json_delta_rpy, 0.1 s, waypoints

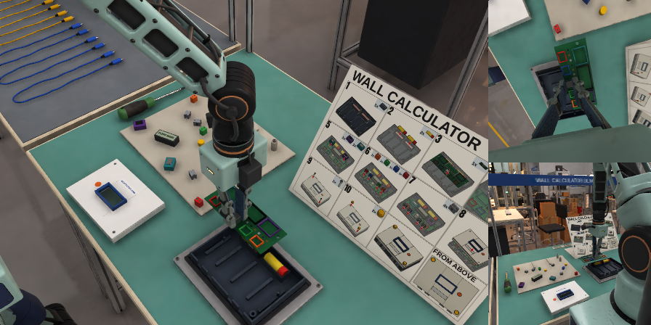R 460 -180 108, 1 1 -100, 100 0 1, 15. Base. Camera 140 -582 790, 44 52 -73, 76 -65 0

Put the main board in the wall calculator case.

{"arm": {"position": {"x": -47.3, "y": -57.9, "z": -22.3}, "rotation": {"roll": -0.2, "pitch": 0.2, "yaw": 0.0}, "grip": 0.06}, "base": {"forward": -0.1, "left": 0.1, "turn_left": 0.0}}
